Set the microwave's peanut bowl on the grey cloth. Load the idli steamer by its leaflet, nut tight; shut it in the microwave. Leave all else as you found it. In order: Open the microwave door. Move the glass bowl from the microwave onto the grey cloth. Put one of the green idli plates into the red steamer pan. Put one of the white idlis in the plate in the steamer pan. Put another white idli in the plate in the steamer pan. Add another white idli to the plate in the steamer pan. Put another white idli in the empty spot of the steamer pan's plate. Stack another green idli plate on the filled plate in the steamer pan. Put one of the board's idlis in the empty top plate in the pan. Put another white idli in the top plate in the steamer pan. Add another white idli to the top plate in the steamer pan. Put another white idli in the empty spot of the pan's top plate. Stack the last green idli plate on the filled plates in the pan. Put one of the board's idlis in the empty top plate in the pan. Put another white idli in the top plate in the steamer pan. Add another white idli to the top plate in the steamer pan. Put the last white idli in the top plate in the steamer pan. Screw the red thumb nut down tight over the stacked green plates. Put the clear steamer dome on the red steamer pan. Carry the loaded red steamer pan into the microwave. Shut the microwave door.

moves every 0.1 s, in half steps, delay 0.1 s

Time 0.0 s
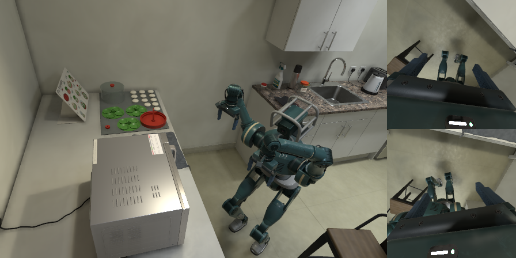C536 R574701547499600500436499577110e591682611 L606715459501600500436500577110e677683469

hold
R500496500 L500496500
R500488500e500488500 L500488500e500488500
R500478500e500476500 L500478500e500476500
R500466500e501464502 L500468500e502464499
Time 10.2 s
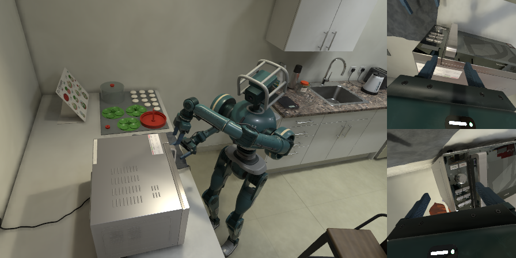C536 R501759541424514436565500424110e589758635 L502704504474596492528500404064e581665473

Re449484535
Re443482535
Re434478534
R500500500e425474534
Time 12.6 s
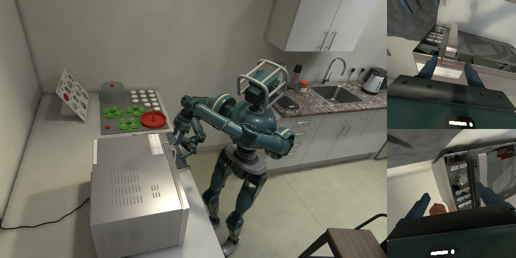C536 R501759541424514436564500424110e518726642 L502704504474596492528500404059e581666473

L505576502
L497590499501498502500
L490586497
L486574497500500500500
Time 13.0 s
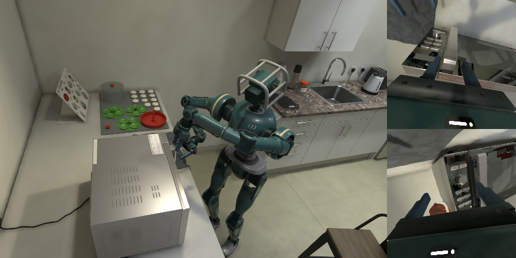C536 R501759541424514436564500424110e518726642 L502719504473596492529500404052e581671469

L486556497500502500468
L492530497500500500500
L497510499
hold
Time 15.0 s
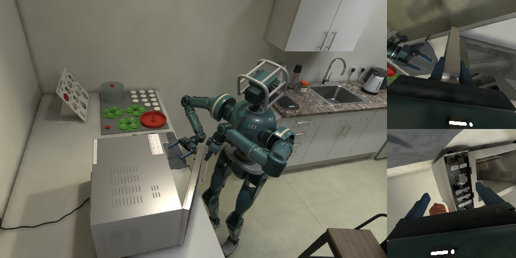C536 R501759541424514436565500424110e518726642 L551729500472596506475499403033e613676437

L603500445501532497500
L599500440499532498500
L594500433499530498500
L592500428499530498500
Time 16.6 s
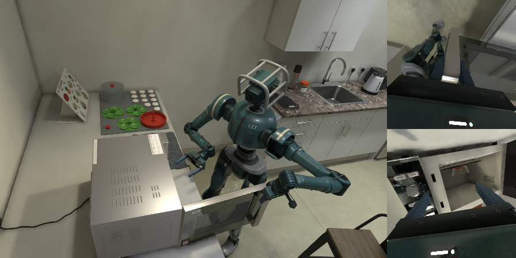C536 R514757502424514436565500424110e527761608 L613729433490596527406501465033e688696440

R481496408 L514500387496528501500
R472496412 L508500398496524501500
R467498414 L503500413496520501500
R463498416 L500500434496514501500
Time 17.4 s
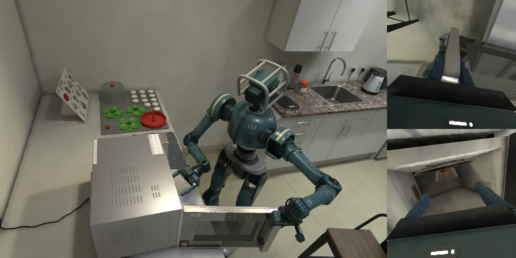C536 R504756470425515436565500424110e527762576 L617729403499596529400501494033e674696433

hold
hold
R466510479504506494500 L497500497496496501523
R434518457510510487500 L499496496
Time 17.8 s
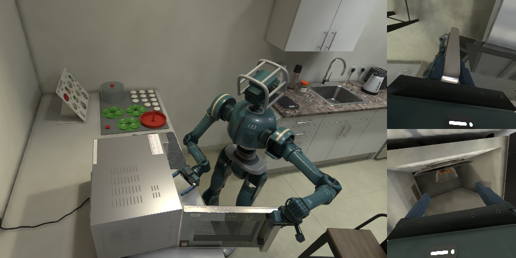C536 R503756469425515436565500424110e527762576 L617729403499596529400501494033e674696433

R420522450513512484500 L500474489498498501500
R426522454514512486500 L501450485e486470497
R426520454512512487500 L500436483e485442499
R424518453508512488500 L500430483500498500532e481430501
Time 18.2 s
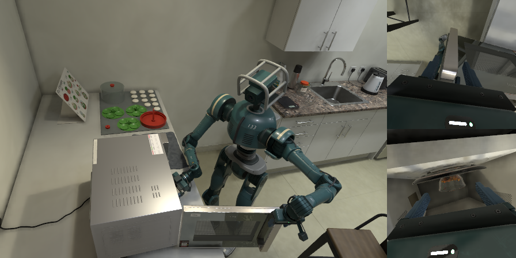C536 R485761458421530446556500417110e525756562 L616721401498596528400500493056e672690432

R423516451505508492500 L474434493508478505500e474444499
R425512450503502497500 L439442509520452512500e471464496
R425512452 L419448519529440514500
R429512455 L414450523536438514500
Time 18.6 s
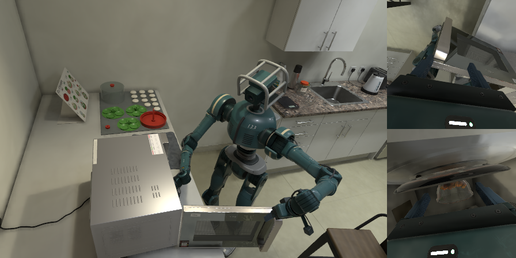C536 R468763448420534450553500415110e523747550 L606708402483591537406497465088e666681432

R440512461 L413452523539438513500
R453512469500500500480 L413452523542440514500
R474510482 L413454523544442515500
L414458523547444516500
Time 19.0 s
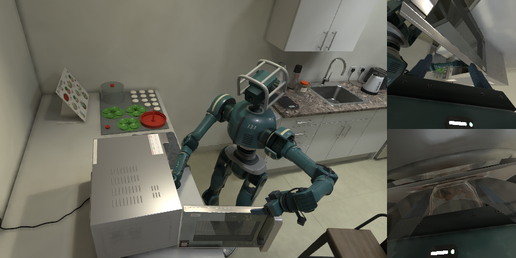C536 R459766442420534450553500415106e524740542 L590699406459578548427503432088e662680431

R507488506 L418460521550446517500
R518474514 L422462520552448518500
R543472528 L427464518555450519500e525518503
R569482544 L433464515557452521500e527516504
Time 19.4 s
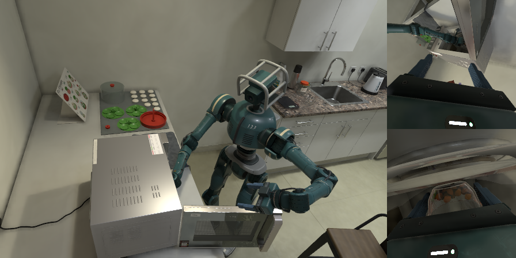C536 R461762443421534450553500415101e523740543 L572691411432553551456526414088e663683430

R583492553 L442464512559454520500
R584496555 L451468511559456520500
R584498555 L458470508561458519500
R584498555 L465472503562460516500
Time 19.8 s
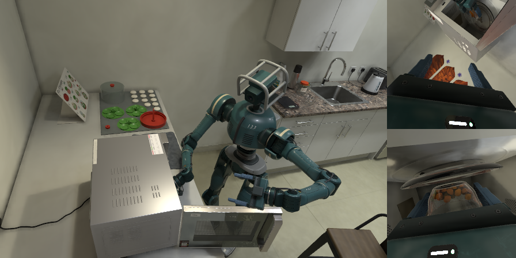C536 R478761454421534450554500416101e523751555 L560683413411522541479558422088e669687432

R584498555 L473474498564462516500
R584500555 L479476495564464516500
R584500555 L486482492566466515500
R584498555 L491484493568468514500
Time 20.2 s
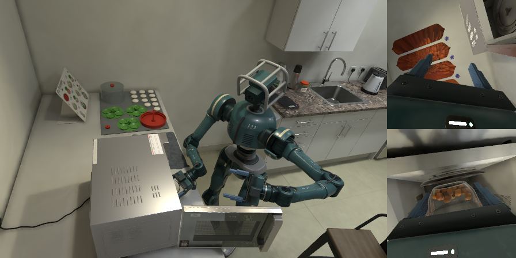C536 R496761466421534450554500416101e527759565 L554678413402497519488587453088e675691433

R580498561 L496488489570470515500
R573500566 L498490490568472514500
R557502568 L499496492563476512500
R537504567 L500498494554482511500
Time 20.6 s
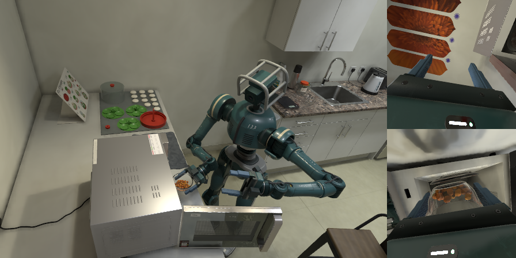C536 R513761479421534449554500416101e532765573 L553675412401485493485599499088e679694435

R524504566500502500500 L502498493549486511500
R509506578 L502496493554486513500
R497508596500504500500 L502496495565486518500
R482512608 L503498497571486522500
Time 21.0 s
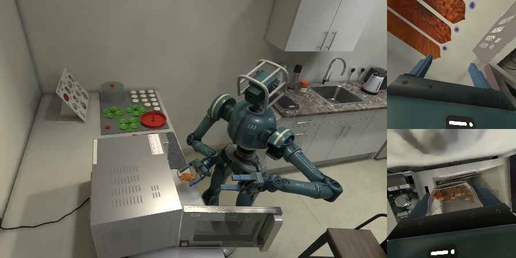C536 R517763498420534450553500415101e532767590 L553675410405483473473587542088e677702434

R473512607500504500500 L503498497571488524500
R469512607500504500500 L503500497570490526500
R468510605500506500500 L503502497571492528500
R468512605 L501504497572494530500
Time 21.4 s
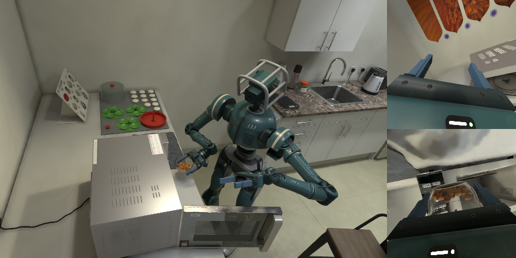C536 R512765518419534452551500414101e529762609 L554675409410485459458554572088e675706434

R466512606500504500500 L501504497570496531500
R461512603500504500500 L501506497569496533500
R452512598500506500500 L501508497567496534500
R441514590500506500500 L502508495568496536500
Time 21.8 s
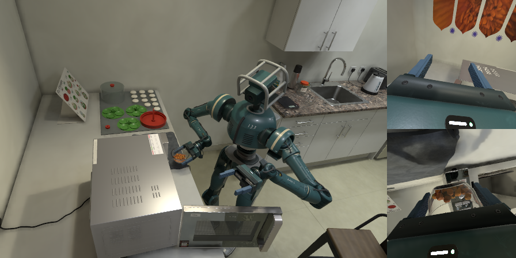C536 R505767540418534454549500413101e524746633 L554676409415490449449501586088e670712432

R429514581500508500500 L502510495568496536500
R421514572501510502500 L503512497566496537500
R413514564501512502500 L505514496566494537500
R409512557500512500500 L504514494567494538500
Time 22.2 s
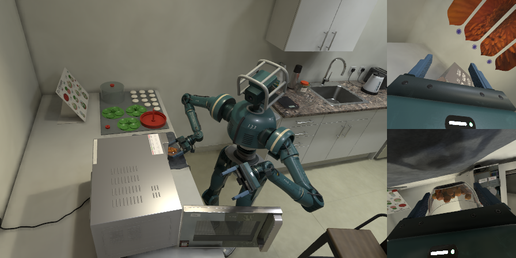C536 R488771558415533459543500410101e517719645 L555679408419496442455442568088e662721433

R407512553502510499500 L504516494565492539500
R408514551502510499500 L507518495565492539500
R409516548500510500500 L507520497565492539500
R433526537500508500500 L509520495563490540500e463542515
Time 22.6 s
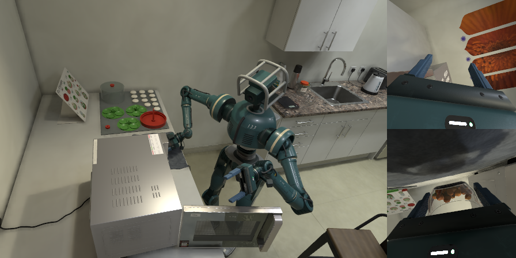C536 R470773568413534465537500407101e515709646 L556682407422502438471410534088e656728434

R465538520 L509520495561488541500e461538515
R490532506 L507516497542492526500
R499514503 L502506499517496511500
hold
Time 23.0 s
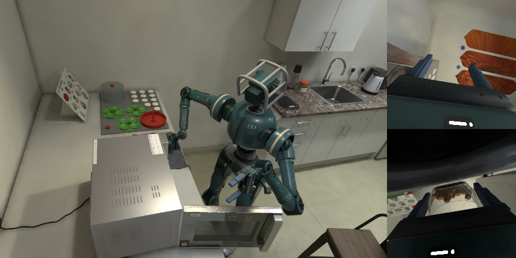C536 R463779572412534467535500406101e515711646 L557685406424508435492400497088e649736437

L500500500500500500500
hold
hold
hold
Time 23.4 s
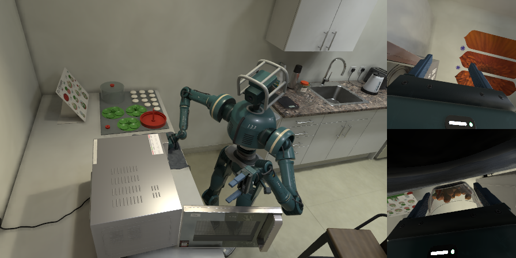C536 R463779572412534467535500406101e515711646 L557685406425508435492400496088e649737437

hold
R501498497
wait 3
R500500500
R500504500
R500510500
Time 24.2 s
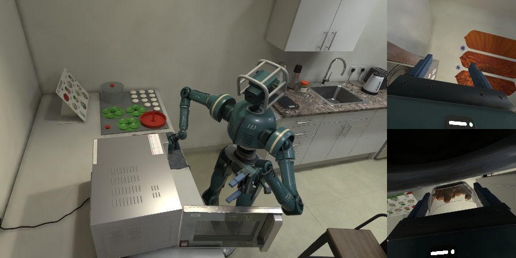C536 R463779571412534467535500406101e515711646 L557685406425508435492400497088e649737437

R500512500
R500512500
R500500500
R503498501
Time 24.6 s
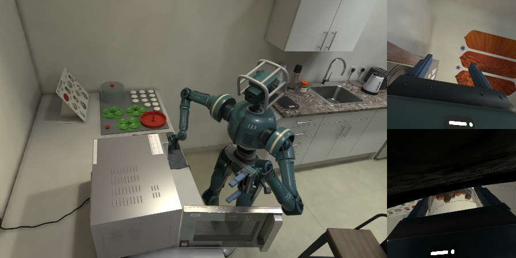C536 R463781571412533467535500406101e516713645 L557685406425508435492400497088e649736437

hold
hold
hold
hold
R500500500500500500510
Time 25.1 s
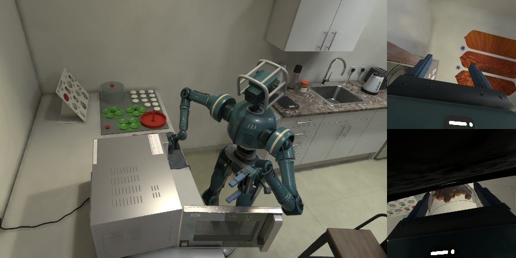C536 R463781571412534467535500406101e516712645 L557685406425508435492400497088e649737437

hold
hold
hold
R503500501
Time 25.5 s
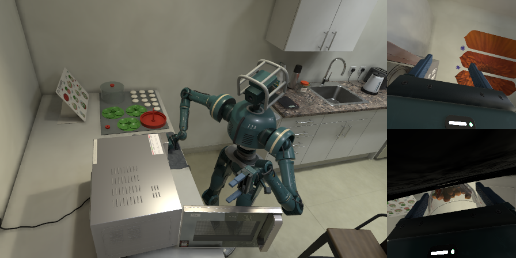C536 R463781571412534467535500406110e516712645 L557685406425508435492400497088e649736437

R521498509
R543492517
R556482523
R556472523
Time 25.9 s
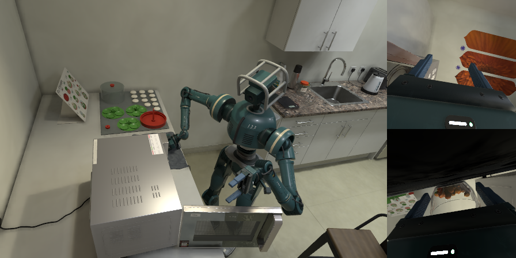C536 R468780573412534467535500406110e516710646 L557685406425508435492400497088e649737437

R550460519
R537448518498504501474
R491442516490524495500
R444444515480546488500
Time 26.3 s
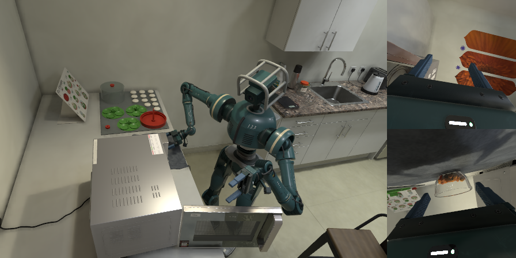C536 R479770578411534469533499405101e514698646 L557685406425508435492400497088e649737437

R430448512472556479500
R444454511468556472500
R471464507465550464500
R494476500462542457500
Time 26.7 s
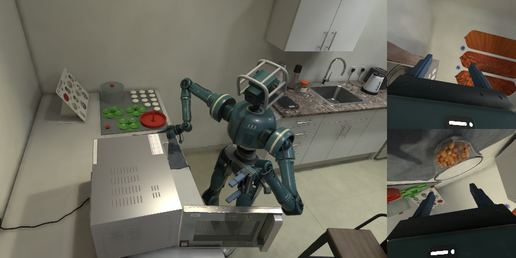C536 R466760581411546496492476403084e514692645 L557685406425508435492400497088e649737437

R516490492457534450500
R532498483453528445500
R543504479447526446500
R546504476439526449500
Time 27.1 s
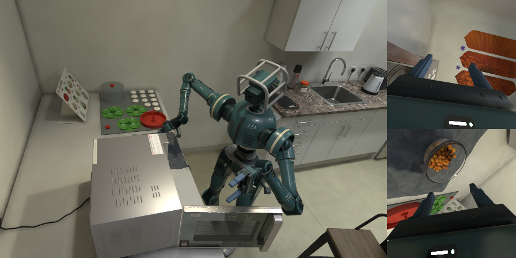C536 R469758579429570496462457418084e517683646 L557685406425508435492400497088e649737437

R543500477434526453500
R535494480430530459500
R527490481429532466500
R521490483430534469500
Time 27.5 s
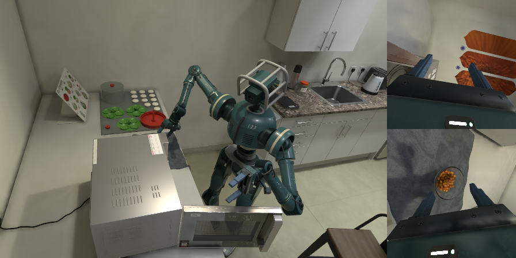C536 R478758574452582470432443453084e525670649 L557685406425508435492400497088e649737437

R518490486432536473500
R515492488434538474500
R517496483439534475500e543568545
R520502479446530472500e535572534
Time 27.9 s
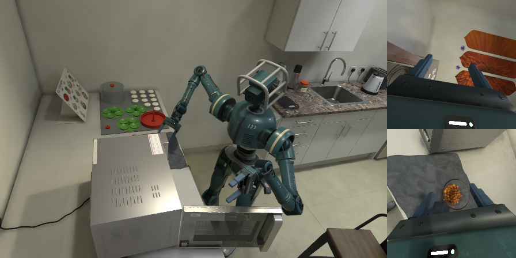C536 R482755571455566440414449509084e538680659 L557685406424508435492400497088e649737437

R524508469451528468500e525576527
R531514447452528459500e505590513
R536518428457526450500e475580497
R530518417474524444500e433544470
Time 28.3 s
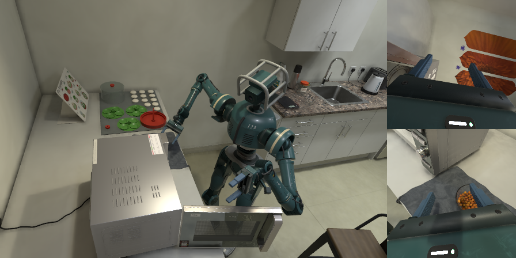C536 R487757562456552427411482541084e539697662 L557685406424508435492400497088e649736437

R522516418495524442500e406514453
R512508433512524444500
R508504450525522447500
R513496463536522449500
